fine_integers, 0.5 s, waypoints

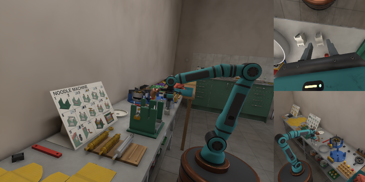R 469 31 67, 0 0 -100, -28 96 0, 46. Base. Camera 363 1311 455, 28 -94 -21, -95 -30 8
46925,3133,6731,4457,-31084,31,4644,0,0,0

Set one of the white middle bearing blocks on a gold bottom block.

46921,3195,3602,4482,-31075,19,4644,10,1,-1
